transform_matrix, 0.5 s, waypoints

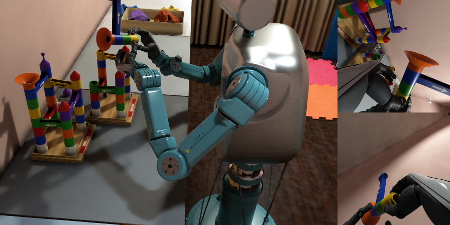R 496 -78 1142, 46 82 35, 45 -55 70, 29, tips 15 24 124, 21 67 125, 5 69 125. L 506 -18 1130, 18 -90 39, -71 16 69, 55, tips 15 -12 124, 21 -82 125, 5 -82 125. Base. Camera 176 1116 1663, 12 -81 -57, -98 -17 4
right matrix: -0.766 0.446 0.462 0.496 0.169 -0.554 0.815 -0.078 0.620 0.703 0.349 1.142; gripper: 0.029; thumb: 0.015 0.024 0.124; index: 0.021 0.067 0.125; middle: 0.005 0.069 0.125
left matrix: 0.680 -0.711 0.179 0.506 0.401 0.156 -0.902 -0.018 0.614 0.685 0.392 1.130; gripper: 0.055; thumb: 0.015 -0.012 0.124; index: 0.021 -0.082 0.125; middle: 0.005 -0.082 0.125
base: 0.000 0.000 0.000

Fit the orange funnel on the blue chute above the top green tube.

right matrix: -0.767 0.446 0.461 0.496 0.168 -0.554 0.815 -0.078 0.619 0.703 0.351 1.143; gripper: 0.014; thumb: 0.018 0.057 0.112; index: 0.020 0.047 0.118; middle: 0.005 0.056 0.120
left matrix: 0.671 -0.723 0.164 0.505 0.419 0.186 -0.889 -0.037 0.612 0.665 0.428 1.135; thumb: 0.015 -0.011 0.124; index: 0.021 -0.081 0.125
